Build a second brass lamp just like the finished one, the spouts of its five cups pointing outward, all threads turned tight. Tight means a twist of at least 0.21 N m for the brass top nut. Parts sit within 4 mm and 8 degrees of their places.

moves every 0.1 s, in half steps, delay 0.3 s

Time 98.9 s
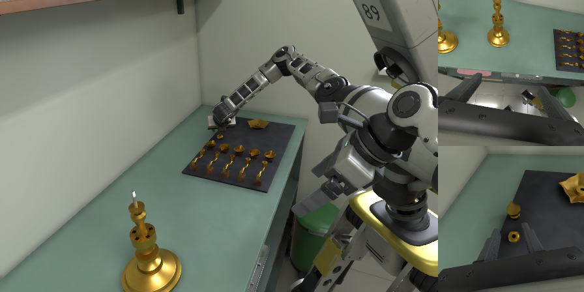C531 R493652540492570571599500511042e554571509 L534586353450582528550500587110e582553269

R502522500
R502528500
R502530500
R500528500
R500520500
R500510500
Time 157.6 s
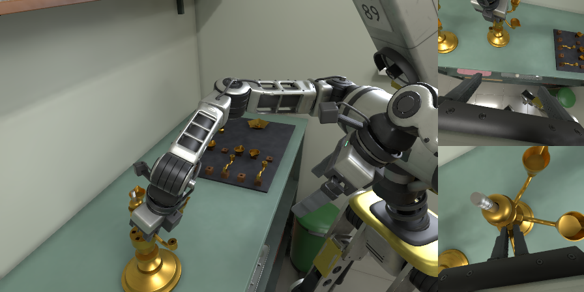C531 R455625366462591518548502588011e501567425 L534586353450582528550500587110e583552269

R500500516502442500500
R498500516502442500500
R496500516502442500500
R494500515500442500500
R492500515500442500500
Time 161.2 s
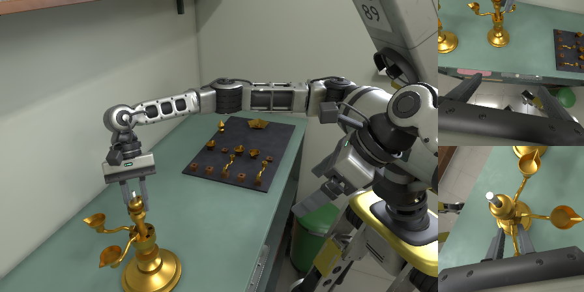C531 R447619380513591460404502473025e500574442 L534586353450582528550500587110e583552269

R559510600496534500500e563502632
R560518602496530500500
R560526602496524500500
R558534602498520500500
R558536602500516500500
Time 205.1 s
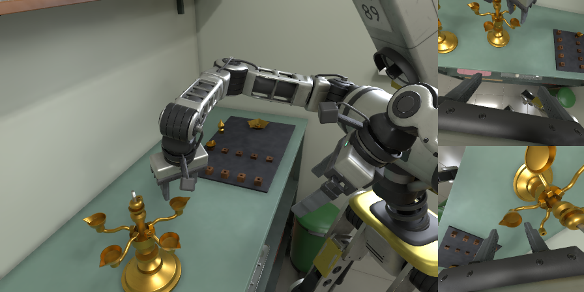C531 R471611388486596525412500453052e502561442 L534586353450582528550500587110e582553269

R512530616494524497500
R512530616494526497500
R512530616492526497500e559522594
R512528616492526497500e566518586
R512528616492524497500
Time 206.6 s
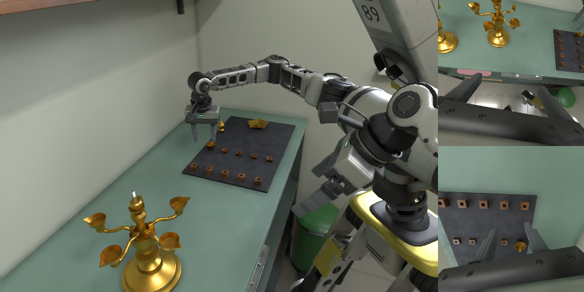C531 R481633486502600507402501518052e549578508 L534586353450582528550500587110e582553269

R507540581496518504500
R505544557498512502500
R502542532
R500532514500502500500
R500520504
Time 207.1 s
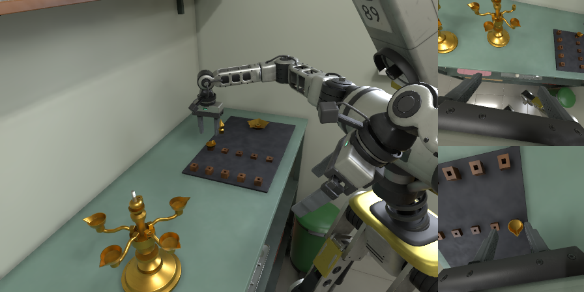C531 R483643512500600500407500536052e555579510 L534586353450582528550500587110e582553269

R500510500
R500504498
hold
hold
hold
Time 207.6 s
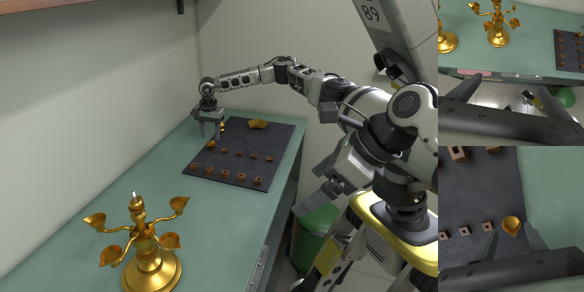C531 R484649515500600500407500538052e554579509 L534586353450582528550500587110e582553269

R500504502
R502510502
R502520502500502500500
R502528502
R500532502
R500530500
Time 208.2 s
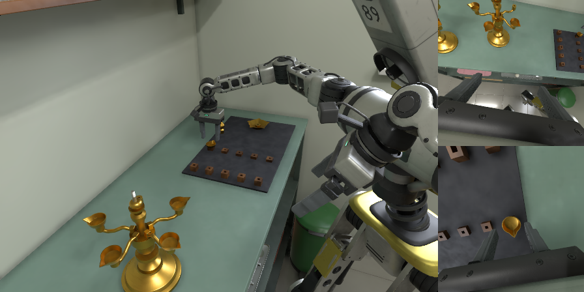C531 R484651515500600500408500538052e553579509 L534586353450582528550500587110e582553269

R500520500
R502510500
R500504500
hold
hold
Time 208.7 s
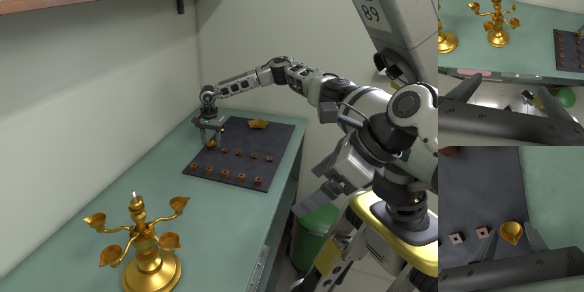C531 R484658516500600500408500539052e552579509 L534586353450582528550500587110e582553269

hold
R500500500500500500460
R500500500500500500460
R500500500500500500460
R500500500500500500490
R500498500500500500490
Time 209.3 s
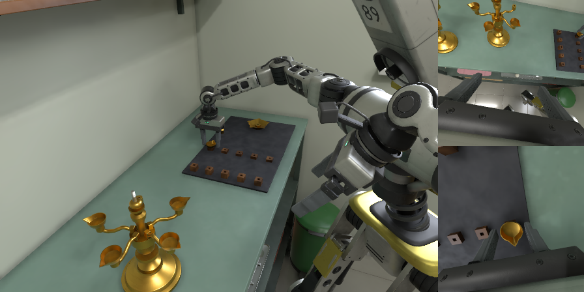C531 R484658516500600500408500539041e551579509 L534586353450582528550500587110e582553269

R500494500500500500490
R500482500
R500466498
R497454490500498500500
R491446473500496500500
R482446450500492500500
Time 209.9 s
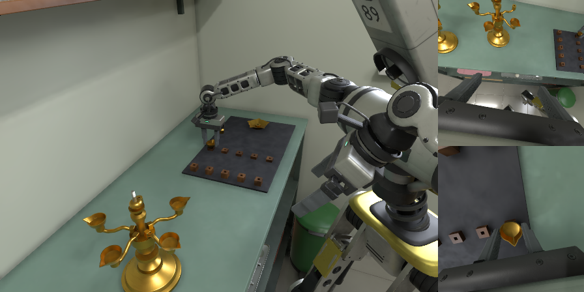C531 R484655516500600500408500539040e553579509 L534586353450582528550500587110e582553269

R474452426500488500500
R469458408498484500500
R466462397498484500500
R464466393498482500500
R463466391500482500500
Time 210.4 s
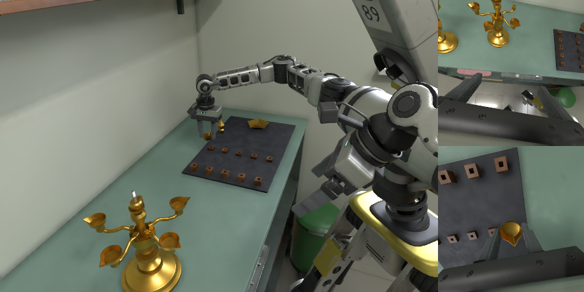C531 R480643505500600500406500533040e552578509 L534586353450582528550500587110e582553269

R463466389500482500500
R463466389498482500500
R465466391498482500500e436484458 Le500500500
R465464391498482502500
R463464391498484502500
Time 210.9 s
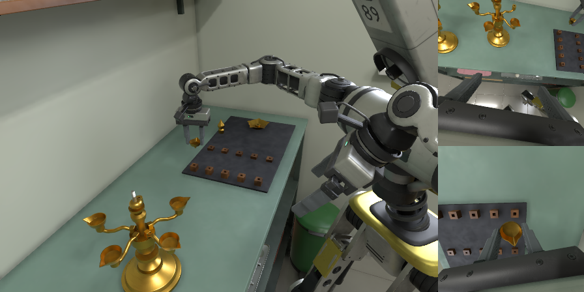C531 R471633476500600500402500517040e538577503 L534586353450582528549500587110e582553269

R463468391498484500500
R463466391500482500500
R465466391500482502500
R465466391498482502500
R463466391498482500500e452476410
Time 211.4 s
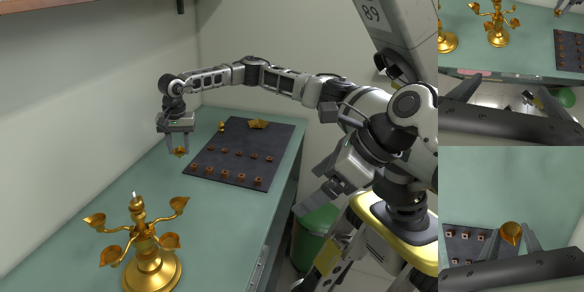C531 R460623444500600498400500500040e516572484 L534586353450582528549500587110e582553269

R463466391498482500500
R465466391500482502500
R468472400500484502500
R472484414498486502500
R477498437498490500500
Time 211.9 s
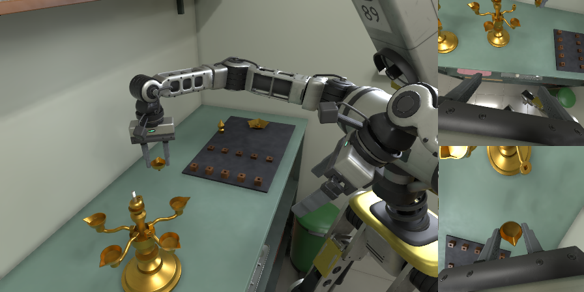C531 R450613414501600497402500483040e503567458 L534586353450582528549500587110e582553269

R485510460500494500500
R492512479
R497512494
R500508500
hold
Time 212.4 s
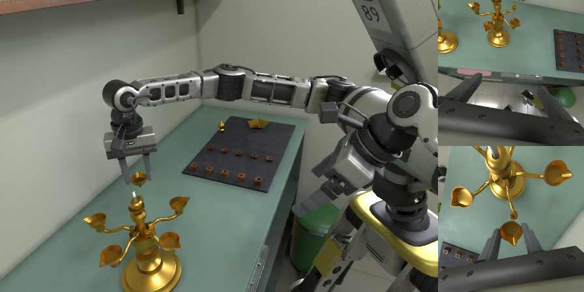C531 R444612396501600497404500473040e500566440 L534586353450582528550500587110e582553269

R500500500
hold
hold
R498506496
R497512494
R497514492502500498500
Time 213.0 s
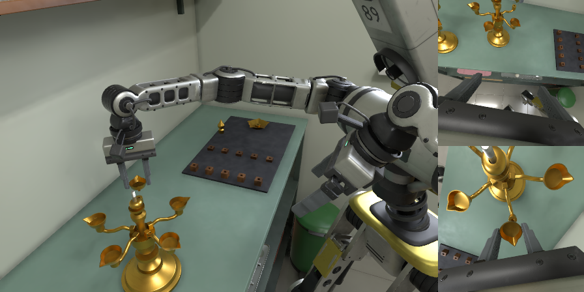C531 R444613395501600497404500473040e500567440 L534586353450582528550500587110e582553269

R497512492
R499510494502500498500
R498508500
R498510500
R500512500
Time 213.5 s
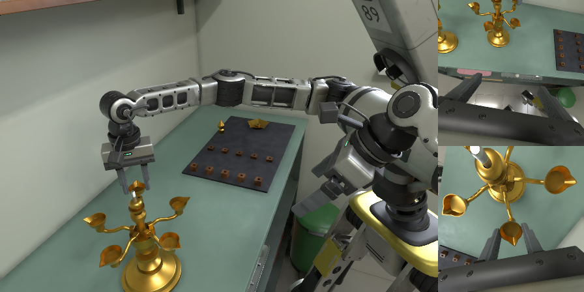C531 R443616394502600498404501473040e500568437 L534586353450582528549500587110e582553269

R500512500
R500510500
R500506500
R500502500
hold
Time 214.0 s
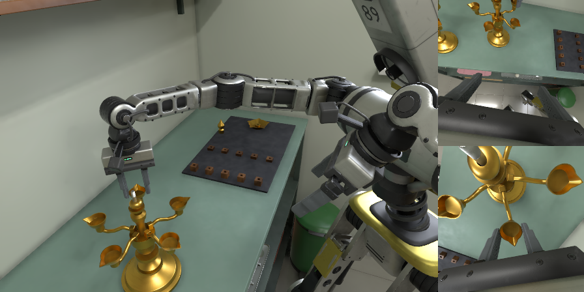C531 R443619394502600498404501473040e500569437 L534586353450582528550500587110e582553269

hold
R500500500500500500510
hold
hold
hold
R500496500
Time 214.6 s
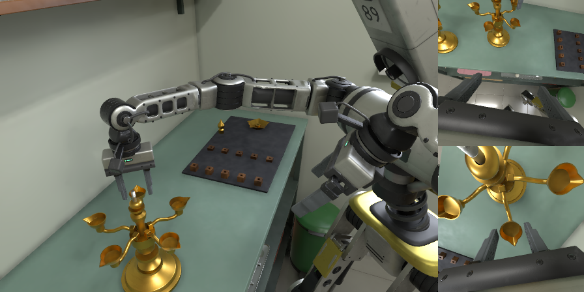C531 R443619394502600498404501473050e500570437 L534586353450582528550500587110e582553269

R500488500
R504480504
R508474515498502500500
R520476535498508500500
R532484556496514500500
R543498578494518497500
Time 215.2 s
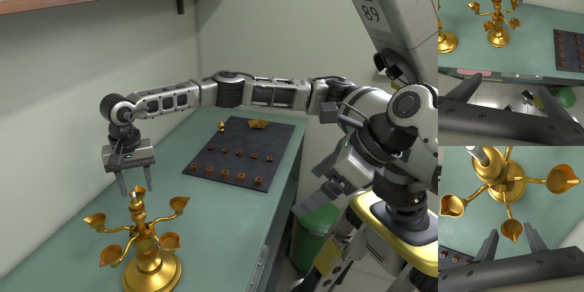C531 R443616394502600498404501473050e500569437 L534586353450582528550500587110e582553269

R553510595492520497500
R560518604492522499500
R562522606494524499500
R562522606494524497500
R560520606492524497500
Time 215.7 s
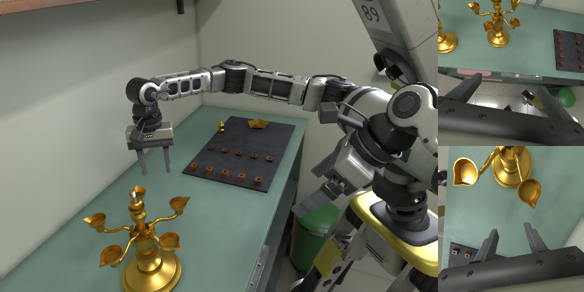C531 R456615416501600492401500490050e507570470 L534586353450582528550500587110e582553269

R560520608492524499500
R560522608492524499500
R560522606494524499500
R558520604494524501500
R558520606494524501500
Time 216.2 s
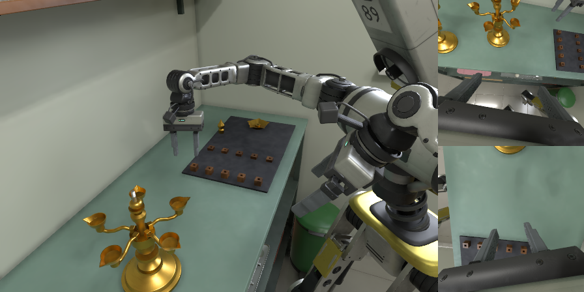C531 R472621445499599485401500512050e529575497 L534586353450582528550500587110e582553269

R560520606494524501500
R560520606494524501500e609516529
R558520606494522501500e605522518
R556518605494522501500
R558520606494524503500
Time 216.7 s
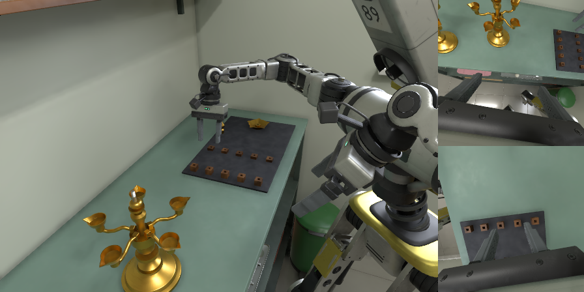C531 R488627474493598480406500535050e559579511 L534586353450582528550500587110e582553269

R560522606494524503500
R558518606494524503500
R556518605496524504500e566518490
R556520607496524504500
R558520608496524504500
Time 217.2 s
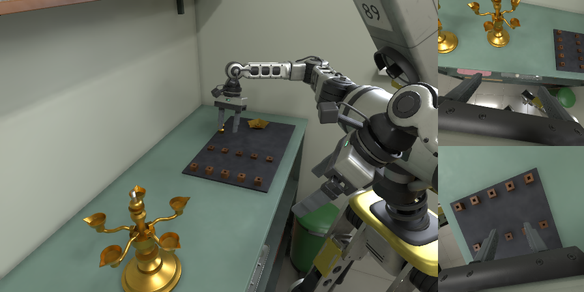C531 R504632502485596476416500554050e584582511 L534586353450582528550500587110e582553269

R558518608496524504500
R558520606495524505500e523514493
R556520605495524505500e513518493
R556520605497524506500e502512498
R556520605498522504500e488506503
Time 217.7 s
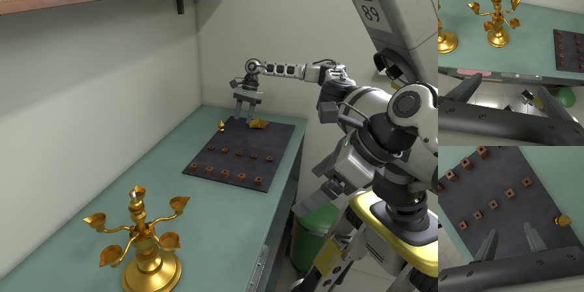C531 R520637531475594476430500572050e596586508 L534586353450582528550500587110e582553269

R549526596498520504500e475508505
R539534579500518504500e469510508
R528538556500512502500e469514504
R514538532500508502500
R504534515
